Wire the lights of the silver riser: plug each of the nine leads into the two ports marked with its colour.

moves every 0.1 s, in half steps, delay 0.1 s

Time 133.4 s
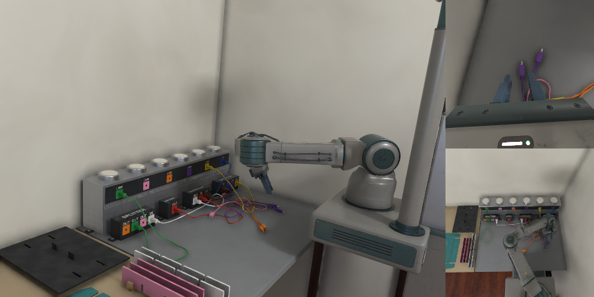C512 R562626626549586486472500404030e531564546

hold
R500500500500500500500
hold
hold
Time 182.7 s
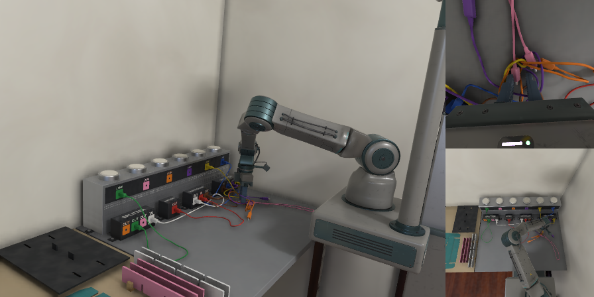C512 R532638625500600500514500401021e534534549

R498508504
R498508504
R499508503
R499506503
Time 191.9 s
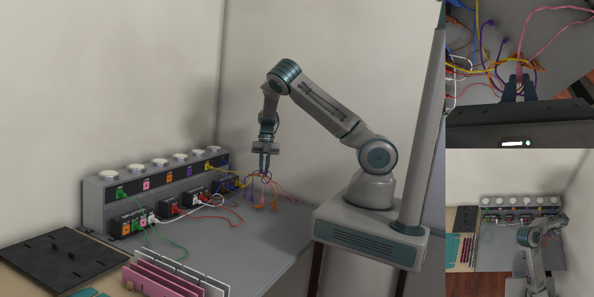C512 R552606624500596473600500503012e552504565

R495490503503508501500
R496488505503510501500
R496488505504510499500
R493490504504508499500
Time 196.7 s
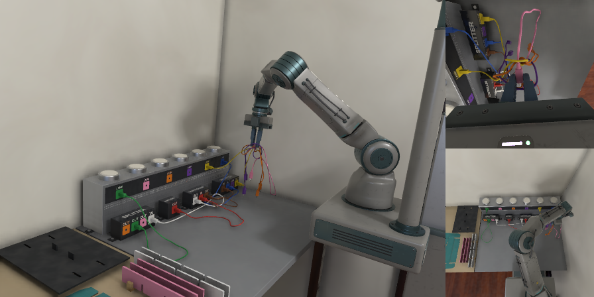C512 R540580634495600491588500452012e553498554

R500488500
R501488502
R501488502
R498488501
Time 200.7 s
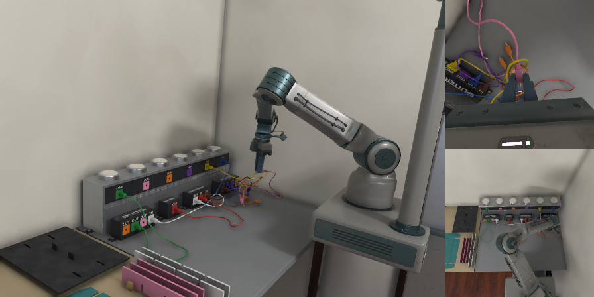C512 R545605620498600500526500404012e542511540

R494556492501526497500e481540496
R489554495500522500500
R487552499500520500500
R487552499500518500500
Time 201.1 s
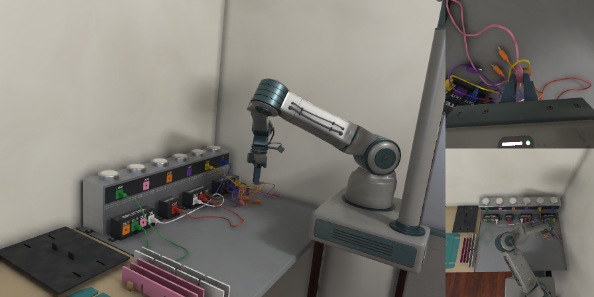C512 R544617619500600500507500400012e538520539

R487552499500518500500
R487550499500516500500e487538506
R488548501500514500500e488538503
R490542500500510500500e491532504
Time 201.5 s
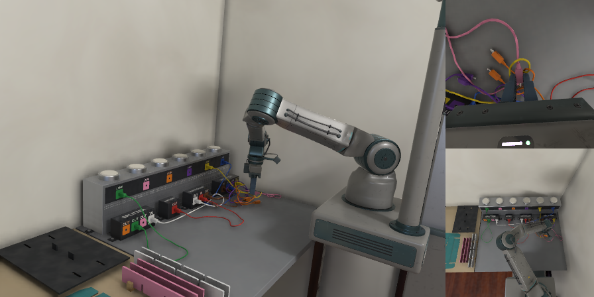C512 R541628619500600500495500400012e536527541

R491534501
R494528502
R494526502
R494522502
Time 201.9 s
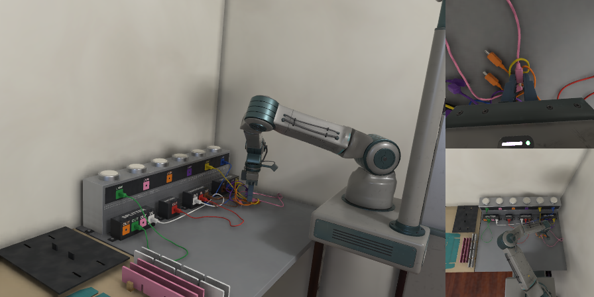C512 R539635619500600500492500400012e534533542

R495516503
R497510502
R500506500
hold
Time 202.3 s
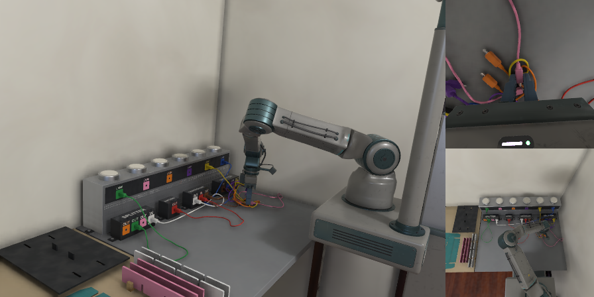C512 R538638619500600500492500400012e533535543

hold
hold
R500500500500502500510
R500502500500502500507
hold
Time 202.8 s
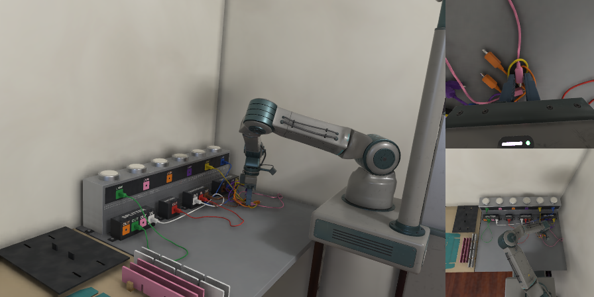C512 R538638619500600500491500400022e533535543

R500500500
R500492500
R500484500
R500472500e503486493
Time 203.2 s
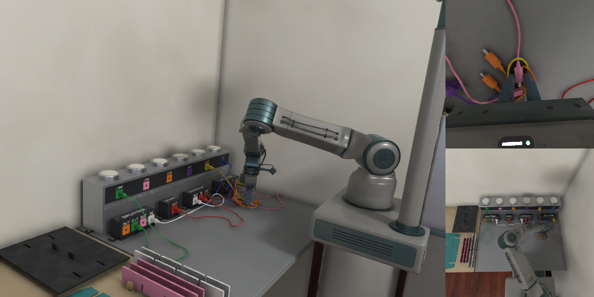C512 R538637619500600500491500400019e533535543

R500460500e505480489
R502450503e508470490
R502442506e509468492
R503436508e510466493
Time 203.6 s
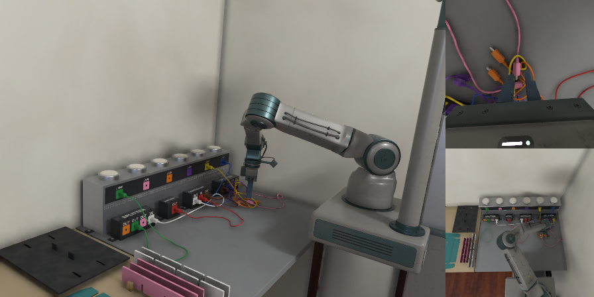C512 R538629620500600500491500400019e535530541

R503438508e511466495
R502450506e509472496
R501464504e507482496
R501482502500498500500
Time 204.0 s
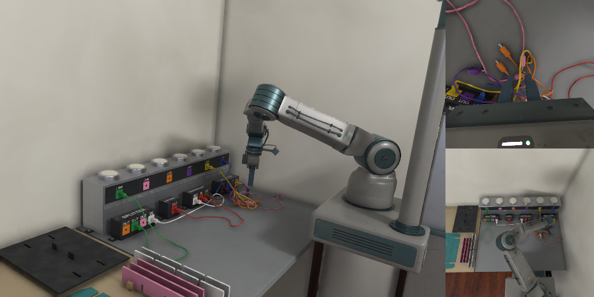C512 R539617621500600500491500400019e537524540

hold
hold
R500500500
hold
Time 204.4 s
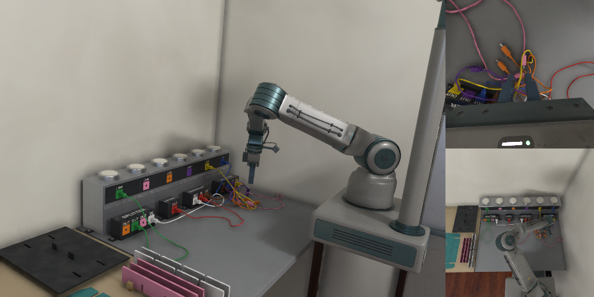C512 R539615621500600500492500400019e537522540

hold
hold
hold
hold
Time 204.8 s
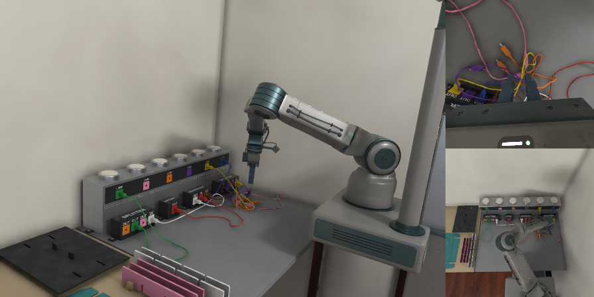C512 R539615621500600500492500400019e537522540

hold
hold
hold
hold
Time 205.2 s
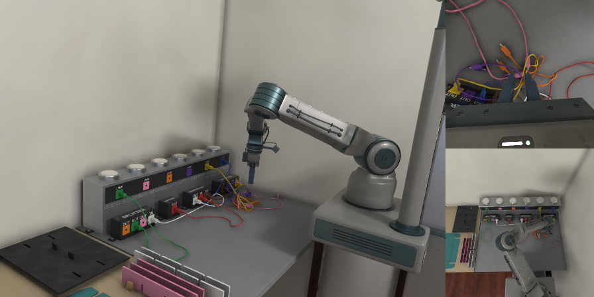C512 R539615621500600500492500400019e537522540

hold
hold
hold
hold
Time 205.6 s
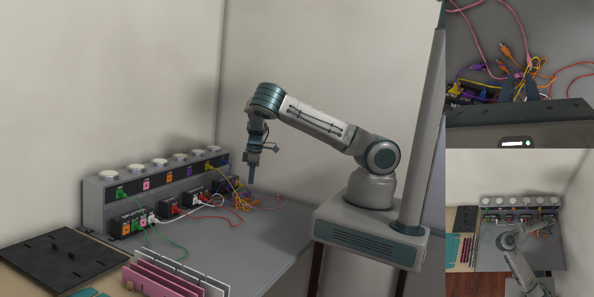C512 R539615621500600500492500400019e537522540

hold
hold
hold
hold
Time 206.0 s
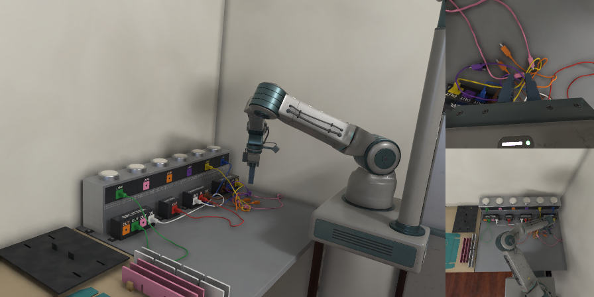C512 R539615621500600500492500400019e537522540

hold
R497500495500492500500
R492500488500480500500
R485502481500464500500
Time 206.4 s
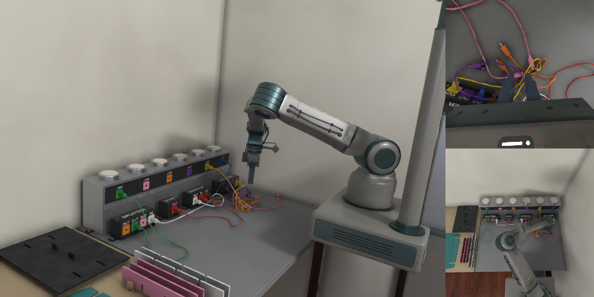C512 R538615621500600500496500400019e537522540

R479504473500450500500
R476504468500442500500e505490475
R475504464500438500500e505490472
R474506465500436500500e506488477
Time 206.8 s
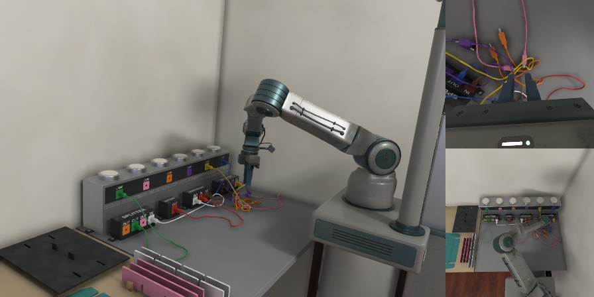C512 R534616615500600500532500405019e538520536

R475508466500434500500e505486479
R476516468501434502500e503492483
R476522468501436502500
R475524471500438500500
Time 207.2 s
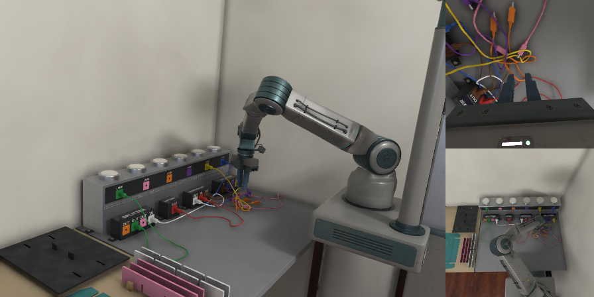C512 R529619608500600500572500431019e539518532

R478524474500444500500
R483518482500458500500
R489512488500472500500
R496506493500486500500
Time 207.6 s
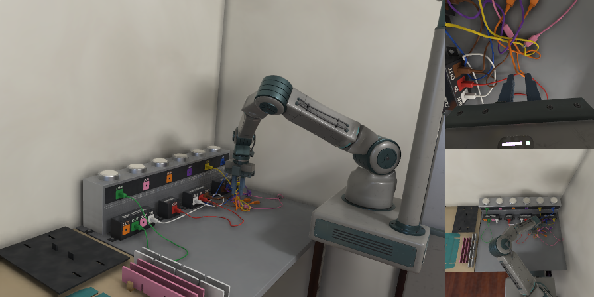C512 R524623603500600500592500461019e540517530

R499502498
hold
hold
R501506502500498500500
R501512502500494500500
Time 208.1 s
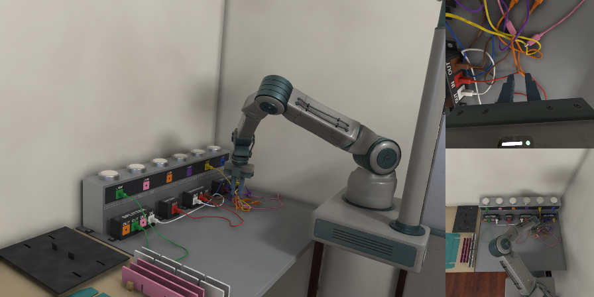C512 R524624602500600500594500465019e540517530

R499522503500490500500e492518503
R497530502500488500500
R498536501500490500500
R499534503501494502500
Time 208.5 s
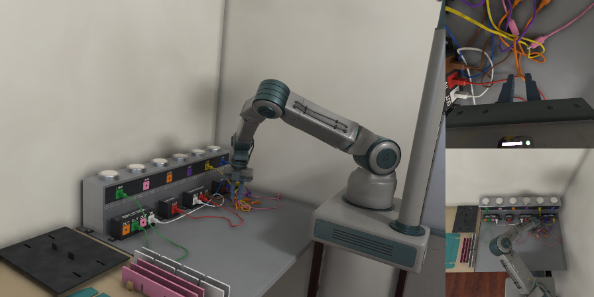C512 R524629603500600500596500472019e538520531

R501528502
R500524500
R500518500
R500512500
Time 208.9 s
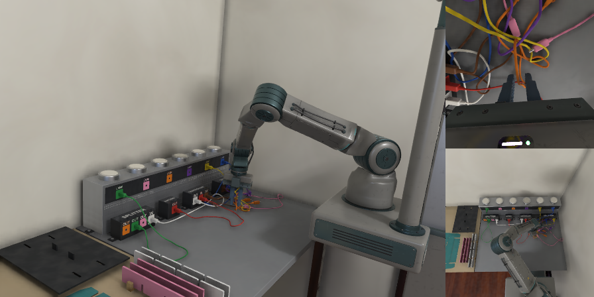C512 R524635603500600500596500473019e537523533

hold
hold
R500498500500500500481
hold
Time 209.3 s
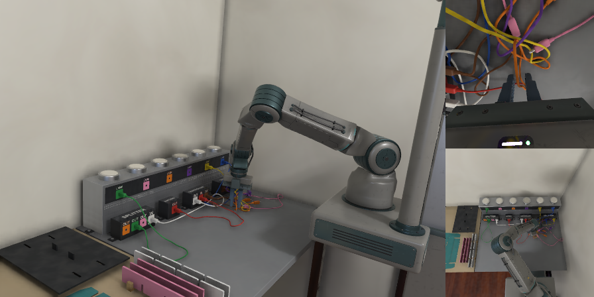C512 R524636603500600500596500473019e536524534

R500500500
hold
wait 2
R502494499
R504490495
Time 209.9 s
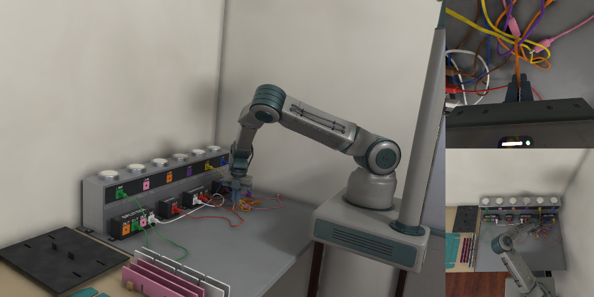C512 R524636603500600500596500473003e537524534

R508480487
R513474484
R514470481
R513472484e511480478
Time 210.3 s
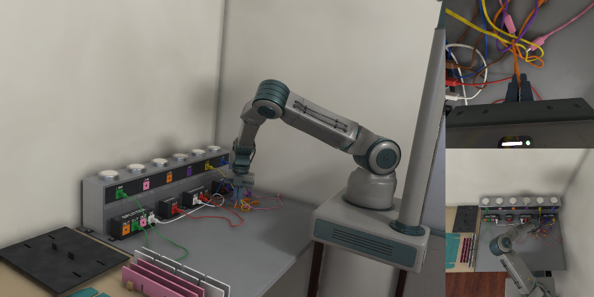C512 R526631600499600500596501474003e538520532

R508478487
R506486491
R505492497
hold
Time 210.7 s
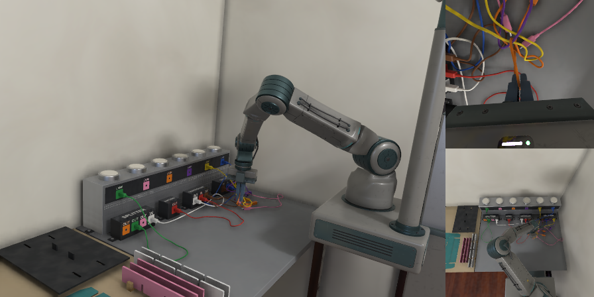C512 R527627598500600500596501473003e540517528

R500500500
hold
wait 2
R502498499
R502494496
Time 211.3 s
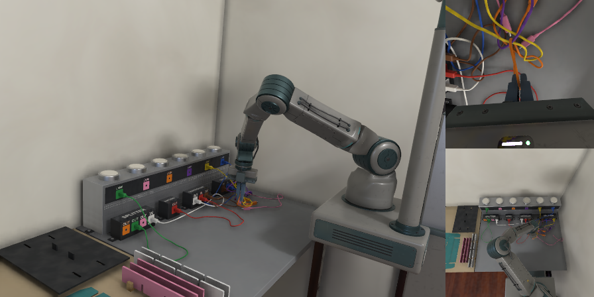C512 R528627598500600500596500473003e540516528

R504490495
R504490495
R506490494
R506490494
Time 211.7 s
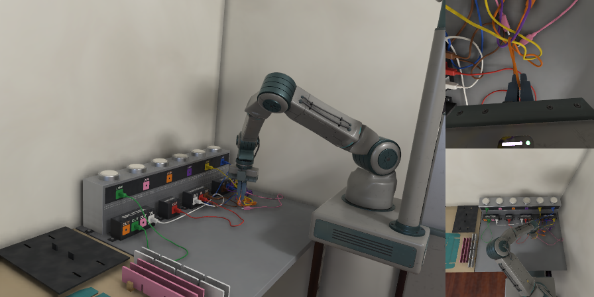C512 R528625597500600500596500473003e541515527

R504490495
R504490495
R506490494
R506490494
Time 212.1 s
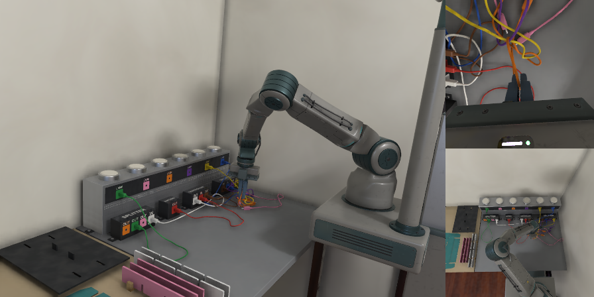C512 R529623596500600500596501473003e542513526

R504490495
R504492495
R506492494
R506490494
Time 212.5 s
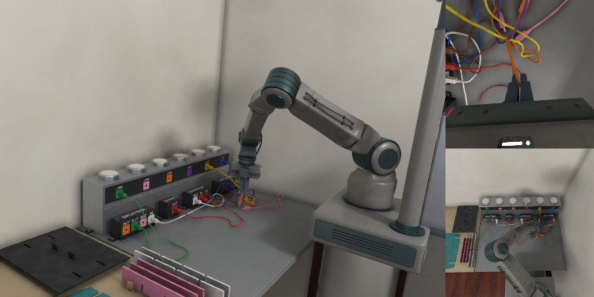C512 R530622594500600500596500473003e543511525

R503490493
R503490493
R506490494
R506490494
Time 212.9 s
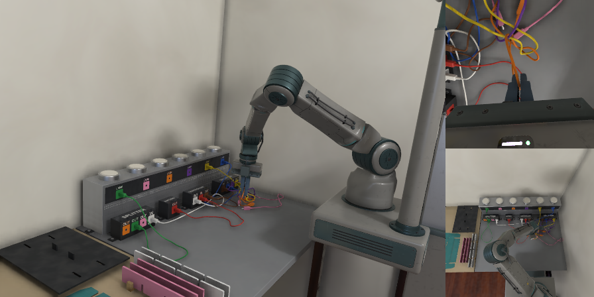C512 R531619593499600500596501473003e545509523

R504490495
R504490495e502498489
R506490494
R506492494
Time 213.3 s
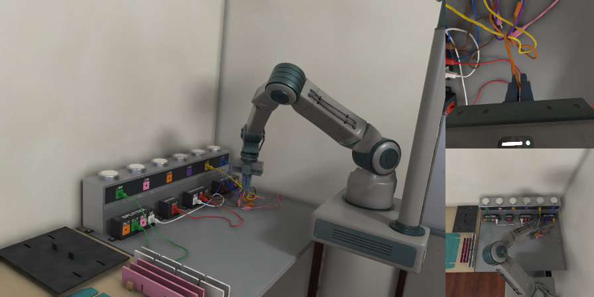C512 R532617592500600500596501473003e546508522

R506492494
R504490495
R504490495
R504490495
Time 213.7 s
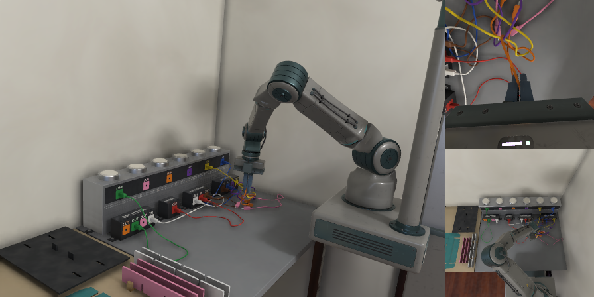C512 R533615591500600500596500474003e547506520

R504490495
R506490494
R506490494
R506490494
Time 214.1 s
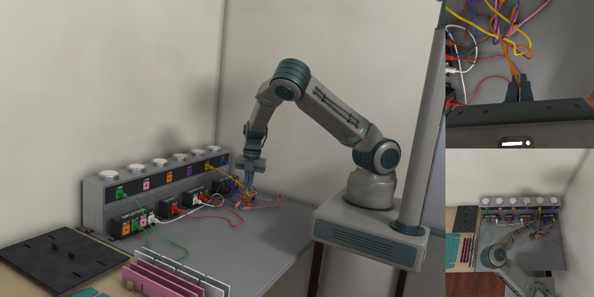C512 R534613589500600500596501473003e548505519

R504490495
R504490495
R504490495
R506490494
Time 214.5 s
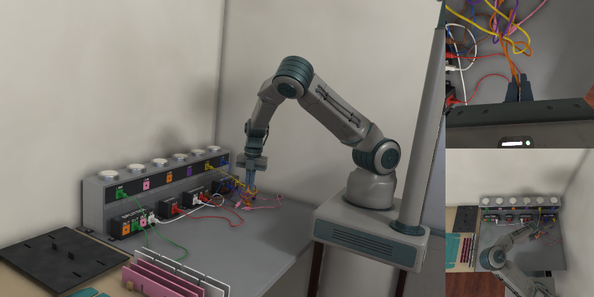C512 R535611588500600500596501473003e550503518

R506490494
R506490494
R503492493
R503492493
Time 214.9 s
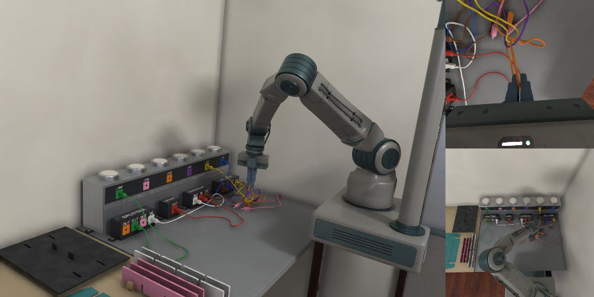C512 R536609587499600500596501473003e552501516

R504490495
R507490496
R506490494
R503490493
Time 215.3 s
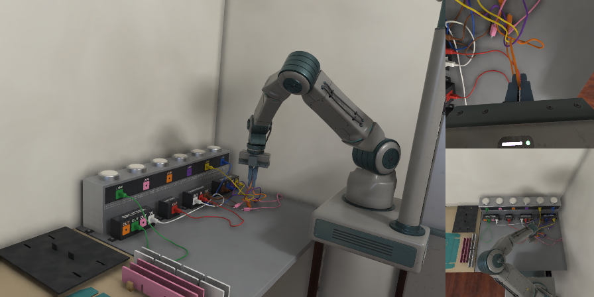C512 R537608586499600500596501473003e553499515

R504490495
R506490494
R506490494
R504490495e505500489
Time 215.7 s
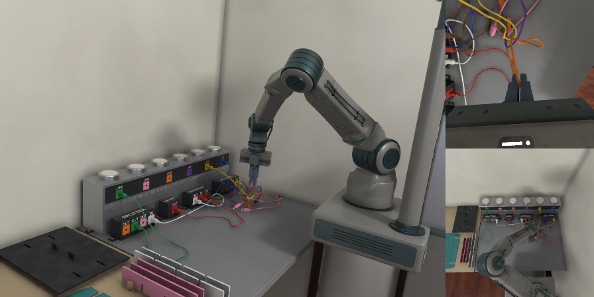C512 R537605585499600500596501473003e555498514

R504490495
R506492494
R506490494
R504490495
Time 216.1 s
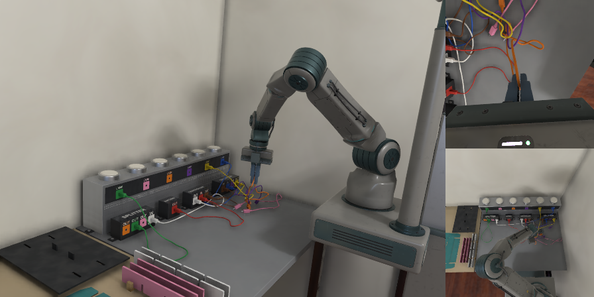C512 R538604583499600500596501473003e556497512

R504490495499500498500
R506490494
R506490494
R506490494
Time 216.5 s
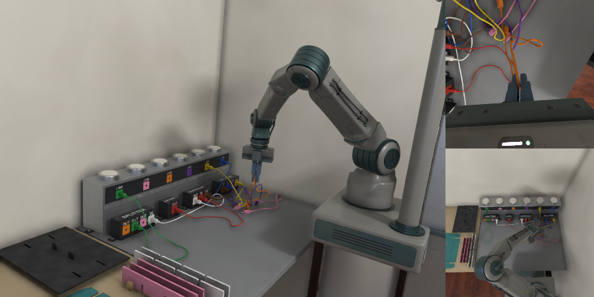C512 R539601582500600500596500473003e558496511

R504490495
R504492495
R504492495
R504490495
